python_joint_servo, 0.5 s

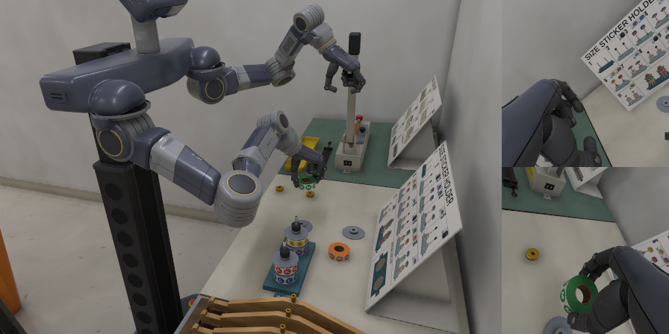R joints 4 70 -83 96 44 -72 47, 424 137 131, 1 1 -100, 72 69 1, 49, tips 15 13 124, 24 76 125, 6 77 125, -10 42 56, -22 41 51. L joints 53 92 -49 97 74 -100 30, 505 250 369, 0 0 -100, -99 11 0, 23, tips 17 -21 107, 17 -74 108, 6 -43 74, -10 -40 66, -22 -39 59. Torso joints 590. Base. Camera 637 -875 697, -32 83 -45, 94 34 -5
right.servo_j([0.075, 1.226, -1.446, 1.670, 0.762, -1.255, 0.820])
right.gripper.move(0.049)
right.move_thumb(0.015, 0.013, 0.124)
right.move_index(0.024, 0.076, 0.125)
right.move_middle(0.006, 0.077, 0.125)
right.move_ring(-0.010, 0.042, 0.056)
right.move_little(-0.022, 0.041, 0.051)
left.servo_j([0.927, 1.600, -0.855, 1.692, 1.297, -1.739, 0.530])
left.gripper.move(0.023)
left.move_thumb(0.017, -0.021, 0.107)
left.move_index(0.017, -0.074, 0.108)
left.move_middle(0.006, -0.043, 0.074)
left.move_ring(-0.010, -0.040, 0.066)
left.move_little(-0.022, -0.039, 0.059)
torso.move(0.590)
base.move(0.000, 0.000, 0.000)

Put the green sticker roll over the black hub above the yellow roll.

right.servo_j([0.473, 1.238, -1.435, 1.915, 0.915, -1.272, 0.630])
right.gripper.move(0.034)
right.move_thumb(0.016, 0.031, 0.122)
right.move_index(0.023, 0.067, 0.124)
right.move_middle(0.006, 0.068, 0.123)
right.move_ring(-0.010, 0.042, 0.057)
right.move_little(-0.021, 0.041, 0.051)
left.servo_j([0.928, 1.599, -0.856, 1.693, 1.296, -1.738, 0.529])
left.move_index(0.016, -0.074, 0.108)
left.move_ring(-0.010, -0.041, 0.065)
left.move_little(-0.021, -0.039, 0.059)
